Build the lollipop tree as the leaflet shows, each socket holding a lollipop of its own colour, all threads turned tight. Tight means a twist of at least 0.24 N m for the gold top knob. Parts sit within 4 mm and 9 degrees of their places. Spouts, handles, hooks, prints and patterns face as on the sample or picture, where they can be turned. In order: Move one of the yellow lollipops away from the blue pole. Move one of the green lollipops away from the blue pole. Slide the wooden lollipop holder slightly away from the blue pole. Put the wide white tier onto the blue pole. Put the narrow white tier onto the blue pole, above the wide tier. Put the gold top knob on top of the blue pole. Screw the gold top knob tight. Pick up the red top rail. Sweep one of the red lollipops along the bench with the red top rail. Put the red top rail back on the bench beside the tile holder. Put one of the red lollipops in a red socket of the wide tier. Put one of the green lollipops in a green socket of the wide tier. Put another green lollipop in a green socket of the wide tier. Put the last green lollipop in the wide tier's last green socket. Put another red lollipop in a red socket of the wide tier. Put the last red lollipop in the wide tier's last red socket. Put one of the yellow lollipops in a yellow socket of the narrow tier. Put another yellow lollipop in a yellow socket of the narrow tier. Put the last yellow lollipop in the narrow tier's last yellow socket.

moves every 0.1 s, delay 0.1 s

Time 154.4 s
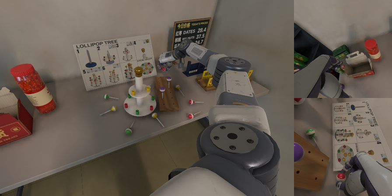C541 R528611449499592539403490521011t515528625i515565626m506544564r490541557l478541552e571560350 L380517310500600500574500433096t515512623i521394624m504394625r487393622l472396602e390512222 E452542

R484485474485496510500
R484485474485496510500m500500499r500501499l500501499
R484486474484496510500
R483487474484496510500
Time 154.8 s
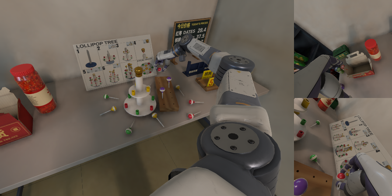C541 R521605437484597518404480518011t515528625i515565626m506545563r490542556l478542551e572559349 L380517310500600500574500433096t515512623i521394624m504394625r487393622l472396602e390512222 E452542

R483487474484496510500
R483488474485496510500
R483488474485496511500
R484489474485496511500e502498500
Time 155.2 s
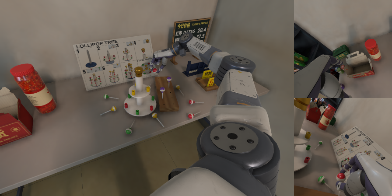C541 R513600426469595496406470518011t515528625i515565626m506545562r490542556l478542551e572559349 L380517310500600500574500433096t515512623i521394624m504394625r487393622l472396602e390512222 E452542

R483489474484496510500
R483489474484496510500
R483491473484496511500
R484492474485496511500
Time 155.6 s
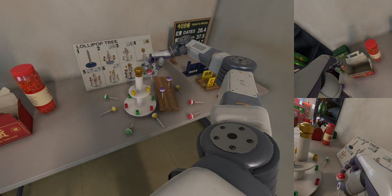C541 R505595414456586473411461521011t515528625i515565626m506545562r490542556l478542551e573559349 L380517310500600500574500433096t515512623i521394624m504394625r487393622l472396602e390512222 E452542

R483492474485496510500
R483495474486497510500
R484500476488498509500
R490508485493499505500
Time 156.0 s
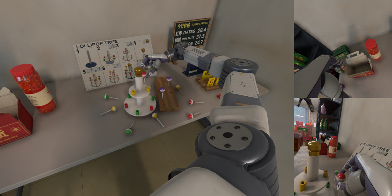C541 R498592402446571455416452526011t515528625i515565626m506545562r490542556l478542551e575560348 L380517310500600500574500433096t515512623i521394624m504394625r487393622l472396602e390512222 E452542

R497514494497499502500
R500511499
hold
hold
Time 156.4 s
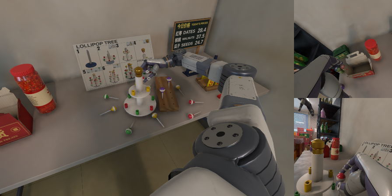C541 R496596399444567451417451527011t515528625i515565626m506545562r490542556l478542551e575564347 L380517310500600500574500433096t515512623i521394624m504394625r487393622l472396602e390512222 E452542

hold
R500502500501500502500
R500504501502500504500
R500506501502500504500e499512498
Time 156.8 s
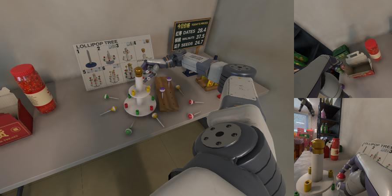C541 R496596400443566452418449527011t515528625i515565626m506545562r490542556l478542551e575564347 L380517310500600500574500433096t515512623i521394624m504394625r487393622l472396602e390512222 E452542

R500505500e499511498
R501506500
R500505500
R500504500
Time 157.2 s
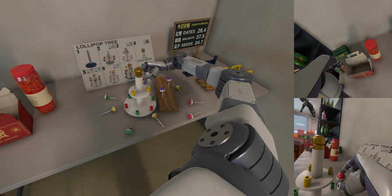C541 R496599400441565453420447526011t515528625i515565626m506545562r490542556l478542551e575569346 L380518310500600500574500433096t515512623i521394624m504394625r487393622l472396602e390512222 E452542

hold
hold
hold
R500504500
R500509500e498508499
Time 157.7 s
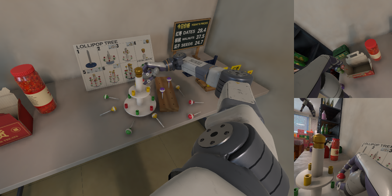C541 R496599400441565452420447526011t515528625i515565626m506545562r490542556l478542551e575569346 L380518310500600500574500433096t515512623i521394624m504394625r487393622l472396602e390512222 E452542

R500510496504500500500e505507495
R500507494508500500500e510502494
R501502495e508499496
R500500498503500500500
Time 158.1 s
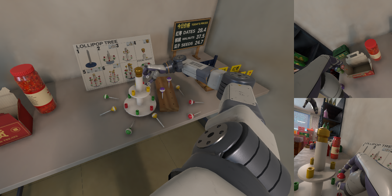C541 R496603398441569457419445522011t515528625i515565626m506545562r490542556l478542551e576571345 L380518310500600500574500433096t515512623i521394624m504394625r487393622l472396602e390512222 E452542

hold
hold
hold
hold
R501500500t501505499i501495499
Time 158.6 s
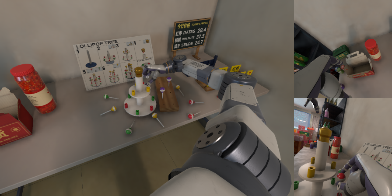C541 R496603398441569458419445521011t515528625i515565626m506545562r490542556l478542551e577571344 L380517310500600500574500433096t515512623i521394624m504394625r487393622l472396602e390512222 E452542

R501499500t501500500i500500501
R501499501t500498500i500502500
R502498501t500496500i500504499e499506499
R505494503t500491500i500509499m500500502r500499502l500499501e498508500
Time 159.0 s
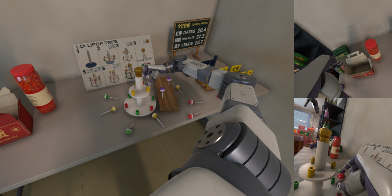C541 R496602398441569458419445521014t515526625i515567626m506545562r490542556l478542551e577570344 L380518310500600500574500433096t515512623i521394624m504394625r487393622l472396602e390512222 E452542

R508491506t500494500i500507500m500499507r500497503l501497503e498505500
R511486509t500497500i500503500m500498508r500499506l500499504e497503501
R512485509m500499507r500499504l500499503e496503502
R509490506m500500505r500500503l501499505
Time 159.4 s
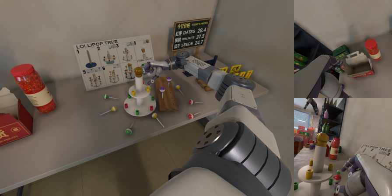C541 R500598401441569458419445521023t515520625i515574626m506543570r490540561l478540554e577573344 L380518310500600500574500433096t515512623i521394624m504394625r487393622l472396602e390512222 E452542

Ri500499500m500500502r500500502
Rm500501502r500500502l501500504
R500500500r500500502l500500502
R500499500r500500502 L500499500
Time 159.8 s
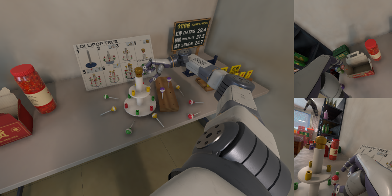C541 R502596402441569458419445522023t515520625i515573626m506543573r490540564l479539559e576573344 L380518310500600500574500433096t515512623i521394624m504394625r487393622l472396602e390512222 E452542

R500496500r500500502e499496500 L500495500e500495500
R500488500e499489500 L500488500e500488500
R500480500e500481500 L500480500e500481500
R500475499e501476500 L500475500e502476501
